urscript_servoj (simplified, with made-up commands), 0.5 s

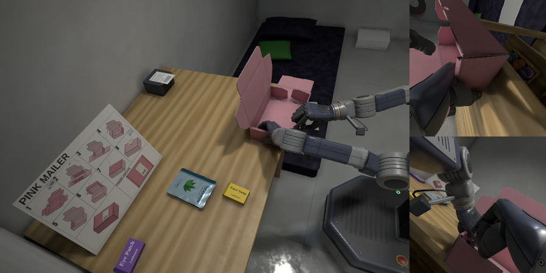R joints -21 5 -24 95 -50 -28 52, 498 94 890, 65 27 -71, 65 28 71, 0, tips 21 44 80, 18 46 124, 6 44 74, -10 40 66, -22 39 60. L joints -5 27 9 72 38 -69 -113, 605 107 800, 63 1 -78, 1 100 2, 4, tips 12 -48 123, 20 -67 123, 4 -67 124, -13 -66 121, -28 -84 110. Torso joints 566. Base. Camera 474 750 1613, 34 -56 -76, -91 -38 -14
right: servoj([-0.3655, 0.0819, -0.4161, 1.6643, -0.8784, -0.4922, 0.9035])
right: rq_move(255)
right: set_thumb([0.021, 0.044, 0.080])
right: set_index([0.018, 0.046, 0.124])
right: set_middle([0.006, 0.044, 0.074])
right: set_ring([-0.010, 0.040, 0.066])
right: set_little([-0.022, 0.039, 0.060])
left: servoj([-0.0816, 0.4631, 0.1525, 1.2628, 0.6613, -1.2109, -1.9738])
left: rq_move(245)
left: set_thumb([0.012, -0.048, 0.123])
left: set_index([0.020, -0.067, 0.123])
left: set_middle([0.004, -0.067, 0.124])
left: set_ring([-0.013, -0.066, 0.121])
left: set_little([-0.028, -0.084, 0.110])
set_torso([0.566])
set_base([0.000, 0.000, 0.0000])

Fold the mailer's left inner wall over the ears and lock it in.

right: servoj([-0.3704, 0.0822, -0.4140, 1.6349, -0.9246, -0.4766, 0.9559])
right: set_thumb([0.022, 0.044, 0.081])
right: set_index([0.017, 0.048, 0.125])
right: set_middle([0.006, 0.043, 0.074])
right: set_little([-0.022, 0.038, 0.060])
left: servoj([-0.1095, 0.4631, 0.1113, 1.2786, 0.5407, -1.1894, -1.9257])
left: rq_move(254)
left: set_thumb([0.020, -0.083, 0.102])
left: set_index([0.020, -0.053, 0.119])
left: set_middle([0.005, -0.058, 0.121])
left: set_ring([-0.012, -0.061, 0.120])
left: set_little([-0.027, -0.084, 0.110])
set_base([0.000, 0.000, 0.0004])
